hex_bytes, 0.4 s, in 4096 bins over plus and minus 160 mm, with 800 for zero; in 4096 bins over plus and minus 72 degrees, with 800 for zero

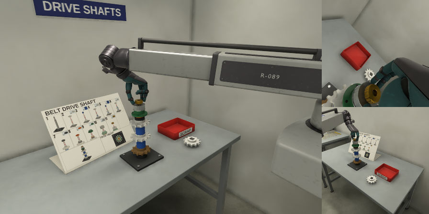R -106 255 832, 9 99 -7, 72 -2 70, 40, tips 15 20 122, 24 75 123, 6 75 123, -9 31 78, -18 32 70. Base. Camera 560, 0 33 94, 100 1 0

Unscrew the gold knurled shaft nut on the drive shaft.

800800800800800800AAD7FE8438007FF7C78018007CA7FF800800800800800800800800800
